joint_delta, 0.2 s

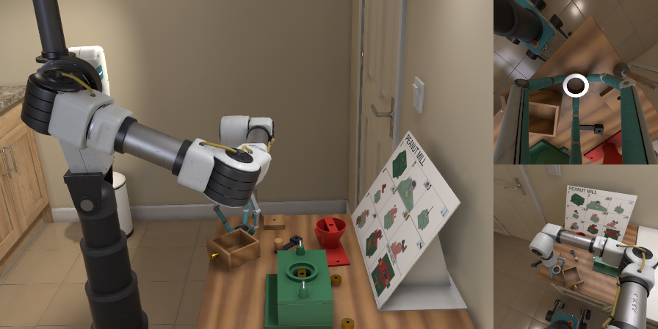R joints 67 16 -91 100 -113 87 -111, 370 76 22, 0 0 -100, 97 26 0, 52, tips 0 -31 200, 28 16 200, -29 17 200. Torso joints 464. Camera 430 -1231 779, -2 92 -40, 100 0 -6

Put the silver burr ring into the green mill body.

R502500502502502502501483t500522494i474485492m526485491
